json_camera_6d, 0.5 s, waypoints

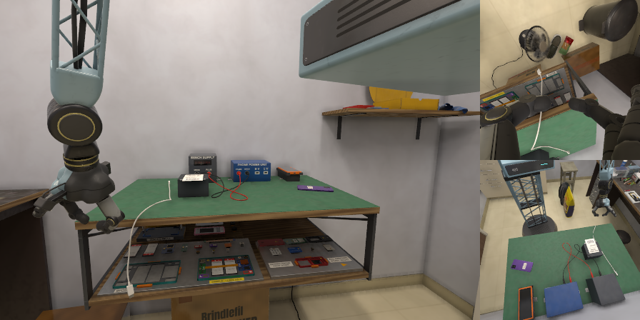R -369 162 543, -19 87 46, -95 -28 14, 28, tips 0 -27 158, 30 124 157, 0 25 160, -30 125 157. Camera 1076, 1 -99 -12
{"arm": {"position": [-0.369, 0.162, 0.543], "rotation": [-0.256, 0.411, -0.875, -0.948, -0.283, 0.145], "gripper": 0.028, "thumb": [0.000, -0.027, 0.158], "index": [0.030, 0.124, 0.157], "middle": [0.000, 0.025, 0.160], "ring": [-0.030, 0.125, 0.157]}}

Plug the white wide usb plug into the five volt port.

{"arm": {"position": [-0.351, 0.153, 0.509], "rotation": [-0.687, 0.068, -0.723, -0.618, -0.578, 0.533], "gripper": 0.028, "thumb": [0.000, -0.026, 0.158], "index": [0.030, 0.125, 0.157], "middle": [0.000, 0.024, 0.160], "ring": [-0.030, 0.124, 0.157]}}
